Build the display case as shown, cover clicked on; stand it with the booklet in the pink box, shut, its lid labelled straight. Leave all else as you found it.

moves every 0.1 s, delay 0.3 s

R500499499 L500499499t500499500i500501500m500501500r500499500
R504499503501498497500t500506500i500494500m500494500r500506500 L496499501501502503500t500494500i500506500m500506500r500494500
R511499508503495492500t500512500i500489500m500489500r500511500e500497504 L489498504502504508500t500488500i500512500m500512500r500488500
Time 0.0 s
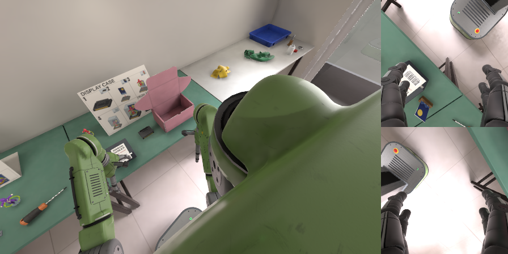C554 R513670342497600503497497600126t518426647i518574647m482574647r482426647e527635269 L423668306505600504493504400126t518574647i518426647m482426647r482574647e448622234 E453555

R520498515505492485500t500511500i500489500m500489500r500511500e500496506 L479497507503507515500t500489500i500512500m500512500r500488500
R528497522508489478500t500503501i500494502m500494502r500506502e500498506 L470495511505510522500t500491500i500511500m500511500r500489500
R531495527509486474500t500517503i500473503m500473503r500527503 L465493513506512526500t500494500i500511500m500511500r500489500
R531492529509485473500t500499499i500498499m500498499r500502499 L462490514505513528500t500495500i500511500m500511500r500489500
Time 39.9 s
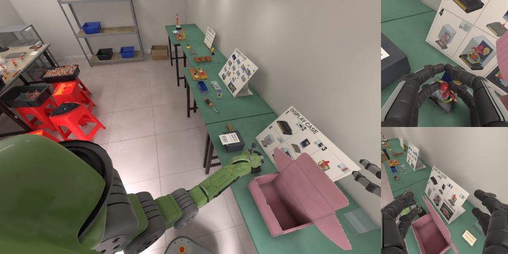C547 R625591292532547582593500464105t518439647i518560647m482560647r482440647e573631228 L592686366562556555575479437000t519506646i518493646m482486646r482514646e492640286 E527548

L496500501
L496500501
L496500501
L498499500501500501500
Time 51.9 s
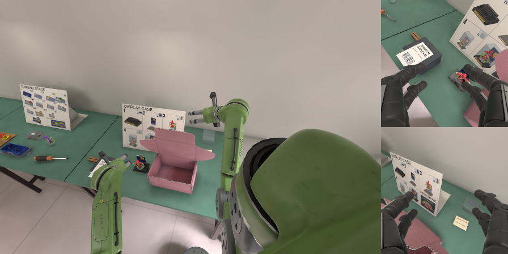C544 R517625395467565568593510535105t518439647i518560647m482560647r482440647e535638297 L408660344468570564582486556066t519541647i518459647m482459647r482541647e448641233 E463545

R515542524492514498500 L474473456500502499500e496497486
R514543524492514497500 L474473455500502500500e496497487
R513544524493514497500 L474473455500503501500e495496488
R511545523493514497500 L474473455501503502500e496495489
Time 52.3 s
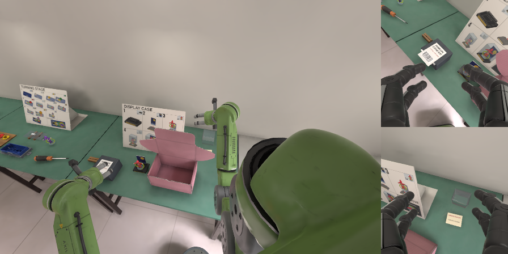C544 R524644407483574564598511514105t518439647i518560647m482560647r482440647e534639302 L398648326474571565584483552066t519541647i518459647m482459647r482541647e447640225 E463545

R509546522493513496500 L474474455502502503500e497496491
R506545520494512496500e496498511 L474475454502502505500e497498491
R504542517495511496500e494492518 L474475454502502508500
R502532512496508496500e495491516 L475476455503502510500
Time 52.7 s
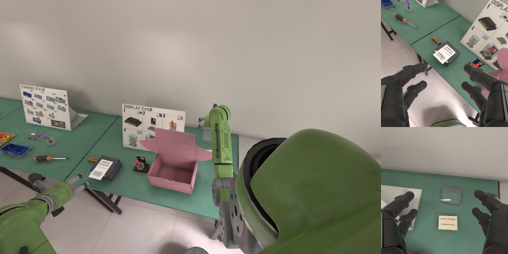C544 R530664417498582557599508492105t518439647i518560647m482560647r482440647e532637310 L388636307475569568587484548066t519541647i518459647m482459647r482541647e446639219 E463545

R500521507497505497500e496493512 L478479458504502511500
R500511503e497497506 L483484466503501509500
Re499499502 L488490476502500507500
L493495487501500504500
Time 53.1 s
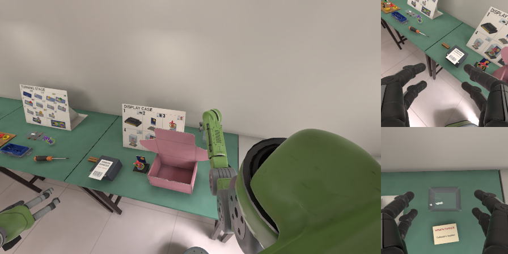C544 R532681424510586549598501479105t518439647i518560647m482560647r482440647e530634317 L377625288469562572590493544066t519541647i518459647m482459647r482541647e446639215 E463545

L497498495
hold
hold
hold
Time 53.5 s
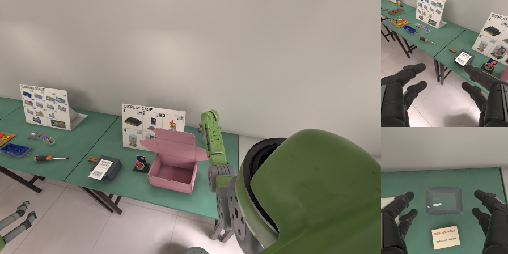C544 R532682425511587549597500478105t518439647i518560647m482560647r482440647e530634317 L373621281465558574590500543066t519541647i518459647m482459647r482541647e446639214 E463545

hold
L501500497
hold
hold
